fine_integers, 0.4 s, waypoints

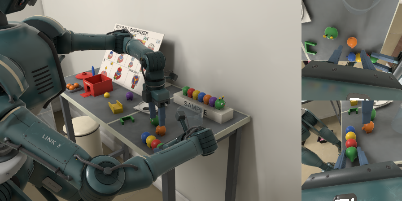R 438 -3 23, -50 68 -54, 80 60 1, 33. L 430 109 72, 1 -1 -100, 43 -90 1, 56. Base. Camera 406 -790 574, 0 90 -43, 100 -3 -5
43790,-290,2310,-9735,-19601,-5422,3285,42964,10871,7208,30578,6926,81,5561,0,0,0

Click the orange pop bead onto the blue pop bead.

43788,-268,2215,-9740,-19635,-5423,0,43951,11589,6841,29241,11358,112,5560,-10,-7,-2
